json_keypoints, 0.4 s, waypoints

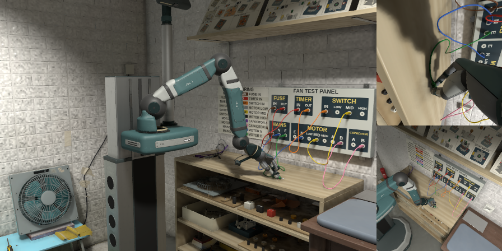R 376 460 14, 67 11 -74, -16 99 0, 1, tips 14 33 125, 16 54 126, 7 44 63. Base. Camera 1241 -838 457, -75 65 -14, 66 75 -1
{"arm": {"points": [296.1, 447.0, 102.3, 377.7, 450.0, 13.7, 374.3, 470.7, 13.8], "thumb": [13.9, 33.3, 124.7], "index": [16.2, 54.3, 125.6], "middle": [6.7, 44.3, 62.7]}, "base": [0.0, 0.0, 0.000]}

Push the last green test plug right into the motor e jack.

{"arm": {"points": [285.6, 439.8, 82.5, 381.6, 455.2, 11.4, 376.4, 474.5, 11.4], "thumb": [15.2, 35.9, 124.2], "index": [16.7, 51.4, 125.1], "middle": [6.6, 44.3, 62.5]}}
